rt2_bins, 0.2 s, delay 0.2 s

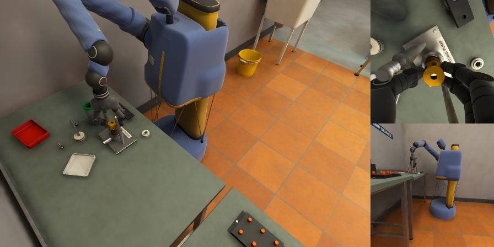R 549 222 918, -1 0 -100, -91 42 1, 28, tips 0 -26 176, 15 25 178, -15 25 178. Base. Camera 705 942 1697, -42 -50 -76, -79 61 4

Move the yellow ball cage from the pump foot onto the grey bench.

0 128 129 165 129 128 128 232 128 128 128 128 128 128 128 128 128 128 128 128
